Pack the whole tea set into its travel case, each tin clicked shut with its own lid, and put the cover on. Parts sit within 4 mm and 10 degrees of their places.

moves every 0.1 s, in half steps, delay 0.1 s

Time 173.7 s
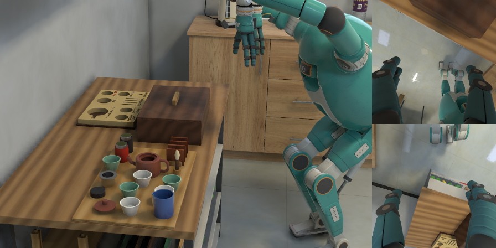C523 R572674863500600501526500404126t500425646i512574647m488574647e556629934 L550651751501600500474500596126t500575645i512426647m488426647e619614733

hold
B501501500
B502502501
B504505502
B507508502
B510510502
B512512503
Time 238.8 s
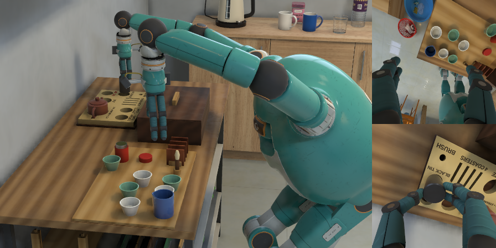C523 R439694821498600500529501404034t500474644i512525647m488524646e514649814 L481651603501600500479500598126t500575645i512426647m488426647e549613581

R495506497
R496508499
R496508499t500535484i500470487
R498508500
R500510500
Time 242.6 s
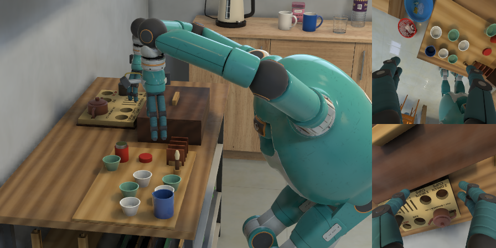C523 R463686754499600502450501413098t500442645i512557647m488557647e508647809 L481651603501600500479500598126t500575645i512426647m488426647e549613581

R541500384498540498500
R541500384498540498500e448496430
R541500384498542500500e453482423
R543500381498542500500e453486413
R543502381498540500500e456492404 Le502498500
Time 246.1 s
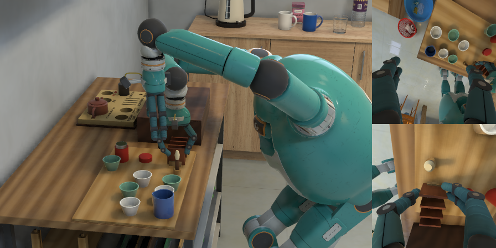C523 R494701672500600500400500496045t500465645i512521645m488532647e483649745 L481651603501600500479500598126t500575645i512426647m488426647e549613581

R499420504
R490410528
R483410556e513438553
R471430584e516444584
R465454605e517472601
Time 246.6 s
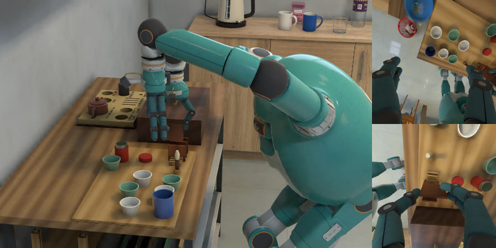C523 R492681678500600500400500496044t500465645i512520645m488532647e485638751 L481651602501600500479500598126t500575645i512426647m488426647e549613581

R462474614e520492606
R461486618
R461494618
R461498618
R461498620
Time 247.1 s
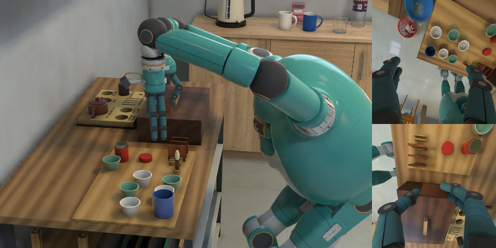C523 R480674712500600499400500496044t500465645i512520645m488532647e494637785 L481651603500600500479500598126t500575645i512426647m488426647e549613581

R461500616
R461502618
R461500620i500499500m500485497e559498571
R461500618
R461500618
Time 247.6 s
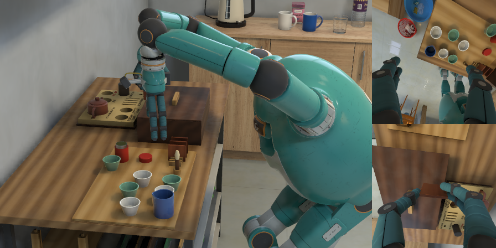C523 R469673744500600499400500496044t500465645i512520645m488532647e508638806 L481651603500600500479500598126t500575645i512426647m488426647e549613581

R461502616
R461502618
R463504616
R461508618
R463516616
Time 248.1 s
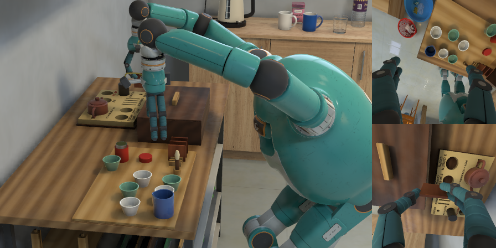C523 R459674774501600499400501496044t500465645i512519645m488532647e517639814 L481651603500600500479500598126t500575645i512426647m488426647e549613581

R462526614
R467540603
R472550586
R481556558502500502500
R489556532
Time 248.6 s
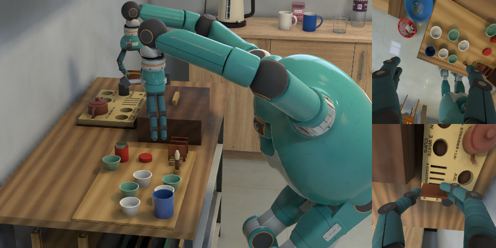C523 R450683802501600499400501496044t500465645i512519645m488532647e521641817 L481651603500600500479500598126t500575645i512426647m488426647e549613581

R494542513
R499526504
R500512498
hold
hold
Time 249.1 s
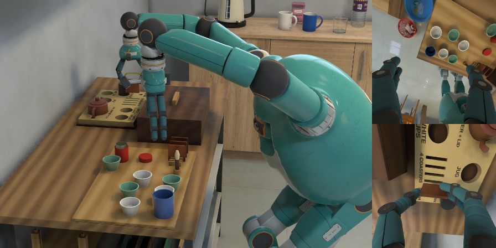C523 R448693807500600500400500496044t500465645i512519645m488532647e521643818 L481651603501600500479500598126t500575645i512426647m488426647e549613581

R500500500
hold
R500504500
R500508500
R500508500
R500508500
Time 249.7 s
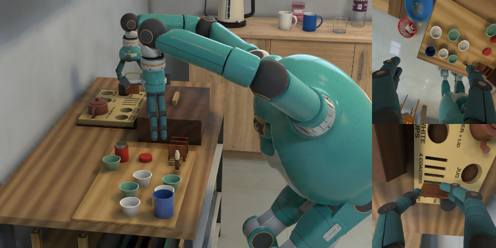C523 R448694807500600500400500496044t500465645i512519645m488532647e521643818 L481651603501600500479500598126t500575645i512426647m488426647e549613581

R500510500
R500510500
R500510500
R500510500500500502500
R502508500
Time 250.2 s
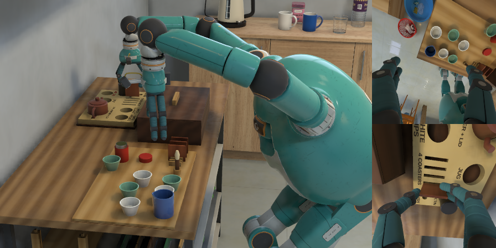C523 R448696807500600500400500496044t500465645i512519645m488532647e522644818 L481651603501600500479500598126t500575645i512426647m488426647e549613581

R502508500
R500508500
R498506500
R500506500
R500506500
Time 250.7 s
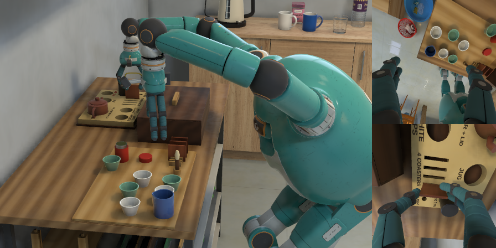C523 R448699807499600500400499496044t500465645i512519645m488532647e522644819 L481651603501600500479500598126t500575645i512426647m488426647e549613581

R500504500
R500504500
R500506500
R500508500
R500508500
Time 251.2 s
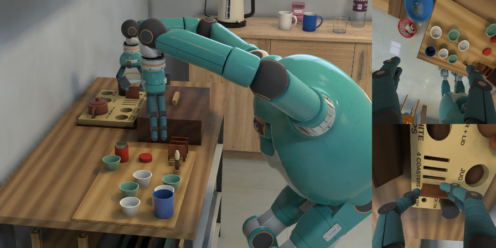C523 R448700807499600500400499497044t500465645i512519645m488532647e522644819 L481651603501600500479500598126t500575645i512426647m488426647e549613581

R500508500
R500510500
R500510500e500494498
R500508500
R500506500
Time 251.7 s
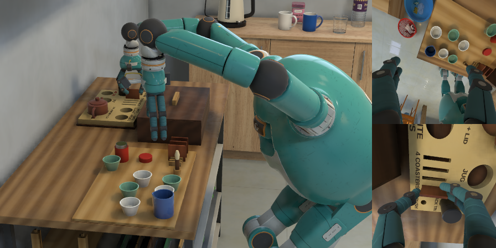C523 R448703807499600500400499497044t500465645i512519645m488532647e522643819 L481651603501600500479500598126t500575645i512426647m488426647e549613581

hold
R500502500
Rm500484496
hold
Rt500507499m500488498
R500500500t500502500m500496500
Rt500499500i500501500m500501500
R500498500t500498500i500502500m500502500
Rt500497500i500504500m500503500
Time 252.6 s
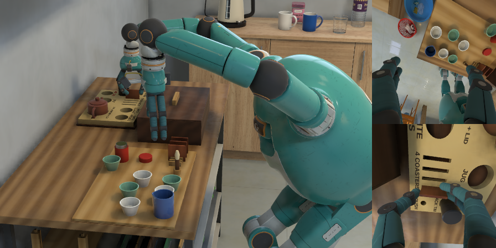C523 R448703807499600500400499497046t500463646i512519645m488533647e522644819 L481651603501600500479500598126t500575645i512426647m488426647e549613581

R500496500t500496500i500505500m500504500
R500492500t500489500i500521502m500511500
R500480500t500482500i500529502m500518500
R502464498t500481500i500530501m500519499
R506444485t500489500
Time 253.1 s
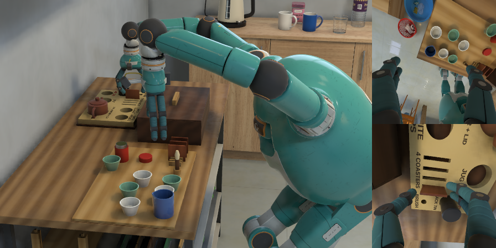C523 R448700807499600500400499496079t500449646i512543647m488547648e522643819 L481651603501600500479500598126t500575645i512426647m488426647e549613581

R510430464
R525438429
R536454399
R541470382i500501500
R542482377
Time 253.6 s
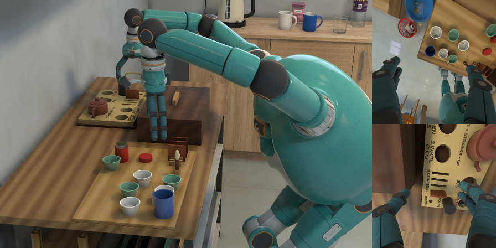C523 R455685789499600500400499496098t500442646i512556647m488557646e522640818 L481651603501600500479500598126t500575645i512426647m488426647e549613581

R544492375
R544498377e465496475
R544500375
R542500375
R544502375
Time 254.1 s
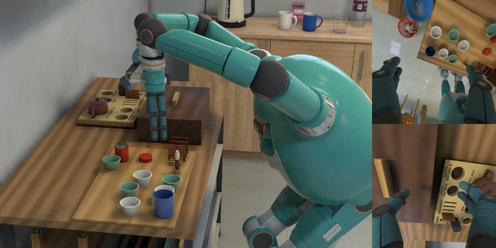C523 R466683758499600501400499496098t500442646i512557647m488557646e515640813 L481651603501600500479500598126t500575645i512426647m488426647e549613581

R544500377
R544500377e437496427
R542500377e440492419
R542500377498500498500
R544504375
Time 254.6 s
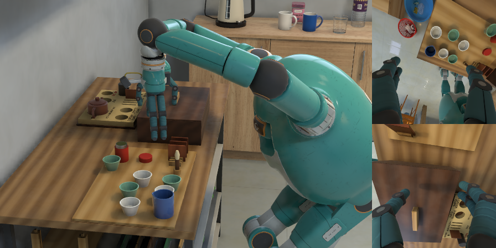C523 R479683724499600501400499496098t500442646i512557647m488557646e498640794 L481651603501600500479500598126t500575645i512426647m488426647e549613581

R544506377
R545510379
R542520388e472500393
R536530399e482502404
R526536425
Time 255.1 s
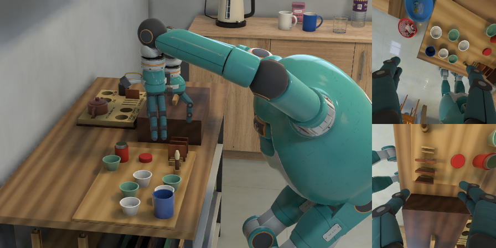C523 R492687689500600501400500496098t500442646i512557647m488557646e485640759 L481651603501600500479500598126t500575645i512426647m488426647e549613581

R518542450
R508538476
R503528491
hold
R500504502
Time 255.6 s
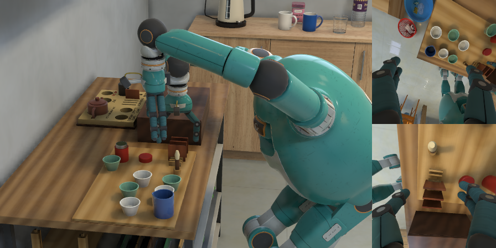C523 R495695679500600500400500496098t500442646i512557647m488557646e484644752 L481651603501600500479500598126t500575645i512426647m488426647e549613581

hold
hold
R498518500t500505500i500496500m500495500
R496534499500502498500t500512500i500488500m500488500
R498536498i500488500m500487500
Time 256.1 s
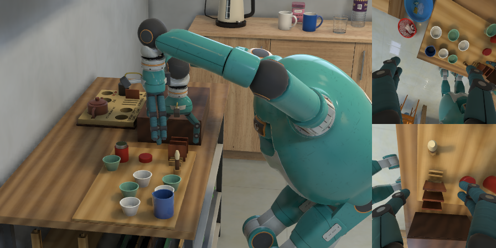C523 R495697679500600500400500496097t500442646i512556647m488556646e484645753 L481651603500600500479500598126t500575645i512426647m488426647e549613581

R498526500t500508500i500488500m500488500
R500514500t500504500i500488500m500488500
Rt500504500i500488500m500488500
R500500500t500506500i500488500m500489500
Rt500508500i500495500m500495500
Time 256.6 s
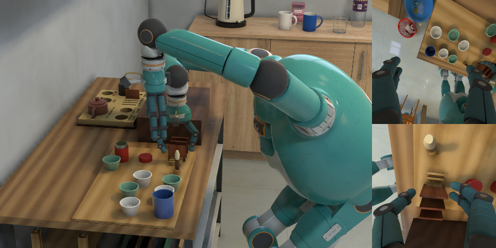C523 R495703679501600500400501497063t500455646i512536647m488535646e483649753 L481651603501600500479500598126t500575645i512426647m488426647e549613581

Rt500511500i500495500m500496500
Rt500500499i500499500m500499500
Rt500502499i500495499m500495499
Rt500506499i500493499m500491499
Rt500511498i500491498m500490498
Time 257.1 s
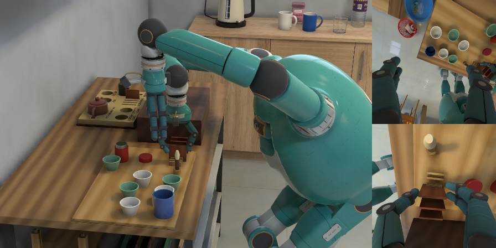C523 R495703679501600500400501497053t500461645i512530647m488532647e483649753 L481651603501600500479500598126t500575645i512426647m488426647e549613581

R500498500
R500484500t500511498i500494499m500488498
R500464500m500487498
R500440500i500497500
R497424505t500510499i500498500m500485497e508456501
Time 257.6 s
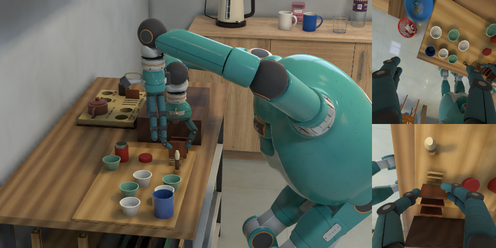C523 R495699679501600500400501497045t500464645i512520645m488532647e483647753 L481651603501600500479500598126t500575645i512426647m488426647e549613581

R489416530e512450524
R478420561
R467440591
R459464606
R456482615502500500500
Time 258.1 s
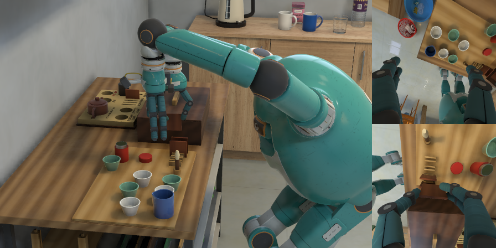C523 R490679691500600500400500497043t500465645i512519645m488532647e487637764 L481651603501600500479500598126t500575645i512426647m488426647e549613581

R458490614
R458496614
R456498615e548504591
R456500615e552500583
R456500615e555500576
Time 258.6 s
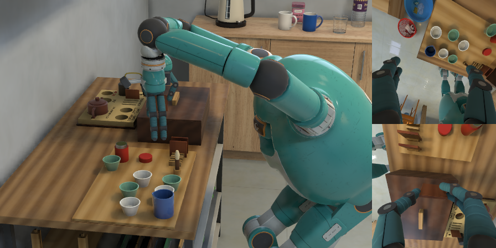C523 R477676726501600500400501497043t500465645i512519645m488532647e500639796 L481651603500600500479500598126t500575645i512426647m488426647e549613581

R456500615
R458500614
R457500617
R456500615
R456502615
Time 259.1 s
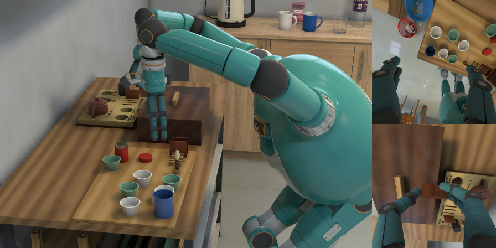C523 R466676754501600500400501497043t500465645i512519645m488532647e511639809 L481651603500600500479500598126t500575645i512426647m488426647e549613581

R457506617
R458512614
R458518612
R462528602
R468538586
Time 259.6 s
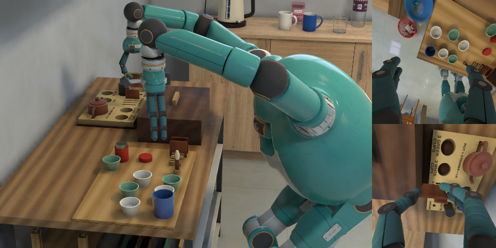C523 R453679789501600499400501497043t500465645i512519645m488532647e519641816 L481651603500600500479500598126t500575645i512426647m488426647e549613581

R476548565
R486550537502500502500
R493540517
R499526504
R500512500
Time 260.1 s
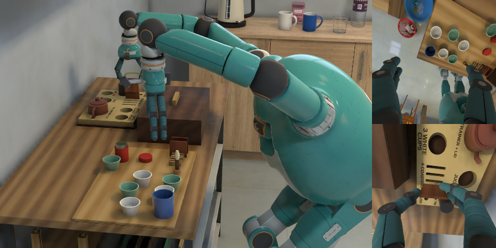C523 R448691801500600500400500497043t500465645i512519645m488532647e520643817 L481651603501600500479500598126t500575645i512426647m488426647e549613581

hold
hold
hold
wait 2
R500504498
R498510498
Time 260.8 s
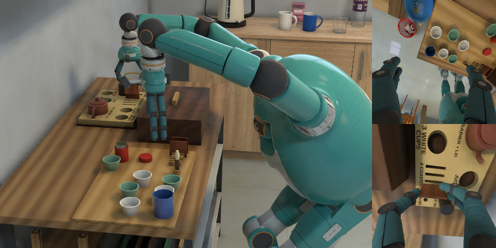C523 R448692801500600500400500497043t500465645i512519645m488532647e520643817 L481651603501600500479500598126t500575645i512426647m488426647e549613581

R498512500e500494498
R500510500
R500508500500498500500
R500512500
R498512500
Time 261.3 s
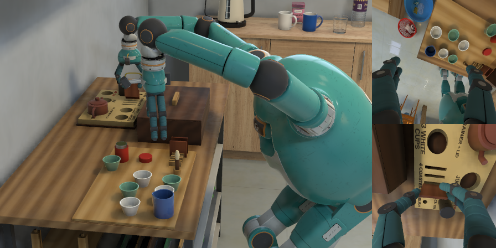C523 R448695801501600500400501496043t500465645i512519645m488532647e520643817 L481651603501600500479500598126t500575645i512426647m488426647e549613581

R500512500
R500510500
R500510500
R500508500
R500506500
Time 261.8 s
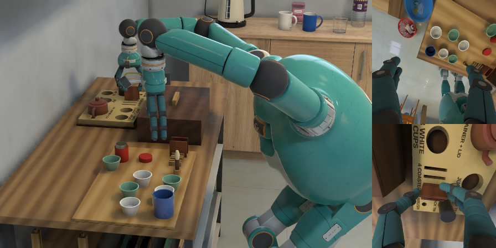C523 R448698801501600500400501496043t500465645i512519645m488532647e520644817 L481651603501600500479500598126t500575645i512426647m488426647e549613581

R500504500
R500504500
R500506500
R500506500
R500506500
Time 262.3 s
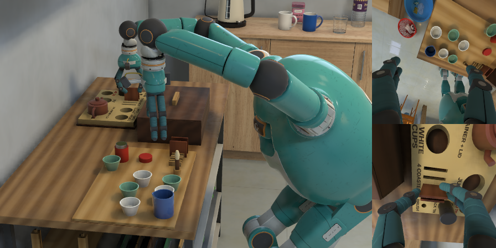C523 R448699801500600500400500496043t500465645i512519645m488532647e520644817 L481651603501600500479500598126t500575645i512426647m488426647e549613581

R500508500
R500510500
R500510500
R500508500
R500508500m500484496
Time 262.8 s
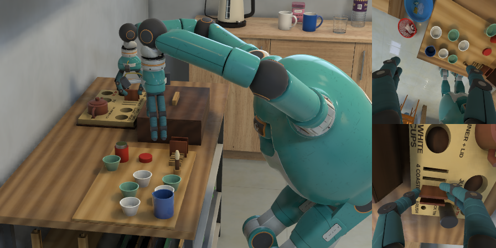C523 R448702801501600500400501496043t500465645i512519645m488532647e520644818 L481651603501600500479500598126t500575645i512426647m488426647e549613581

R500508500
R500508500
R500506500
hold
R500502500
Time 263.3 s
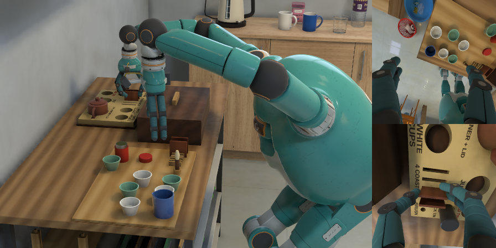C523 R448703801500600500400500496043t500464646i512519645m488531647e520645818 L481651603500600500479500598126t500575645i512426647m488426647e549613581

hold
Rt500508499m500489498
R500500500t500503500m500496500
Rt500499500i500501500m500501500
R500500500t500498500i500502500m500502500
R500498500t500497500i500504500m500503500
R500496500t500496500i500505500m500504500
R500492500t500489500i500522502m500511500
R500482500t500482500i500529502m500518500
R500468498t500481500i500530501m500520500
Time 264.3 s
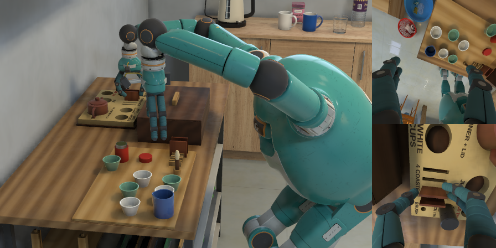C523 R448703801501600500400501496057t500458646i512527645m488537647e520644818 L481651603501600500479500598126t500575645i512426647m488426647e549613581

R503450491t500489500
R509438478t500496499i500510499
R522440450
R534448421i500502500
R539464408
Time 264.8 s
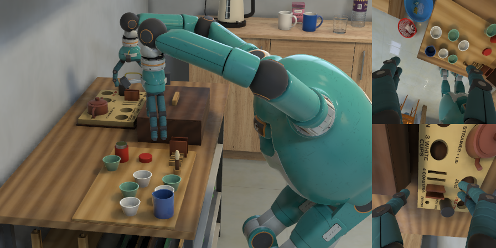C523 R451688793500600500400500496098t500441645i512556646m488557647e520641817 L481651603501600500479500598126t500575645i512426647m488426647e549613581

R540478402
R541488396
R542494398498500500500
R542498398e477494482
R542500398
